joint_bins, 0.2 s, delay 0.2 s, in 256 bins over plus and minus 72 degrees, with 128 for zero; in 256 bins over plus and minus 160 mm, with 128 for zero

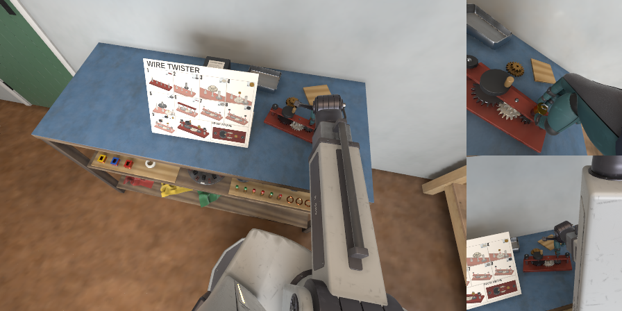R joints -25 83 46 -15 -48 26, 631 245 934, 0 -1 -100, 99 10 0, 17, tips 15 30 122, 23 62 123, 6 61 122, -8 28 65, -17 31 57. Torso joints 703. Base. Head 34 63. Camera 6 208 1663, 37 26 -89, 57 -82 0

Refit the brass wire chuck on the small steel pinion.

128 127 128 128 129 128 6 128 128 128 128 128 128 128 128 128 128 128 128 128 128 128 128 128 128 128 128 128
